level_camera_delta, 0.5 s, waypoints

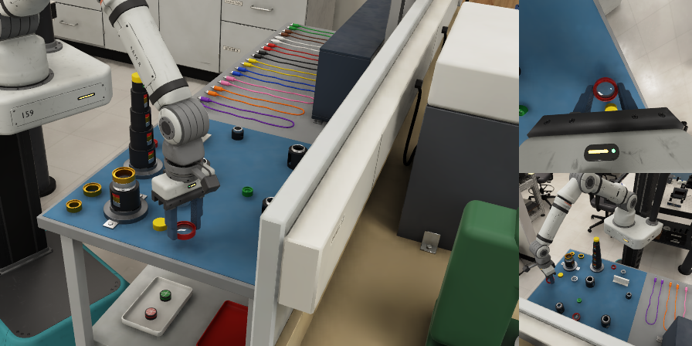R -101 696 920, 0 100 -1, -74 -1 -67, 44. Base. Camera 732, 3 52 85, 100 -6 0

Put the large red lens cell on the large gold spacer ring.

R420413558501500500489 B500500500
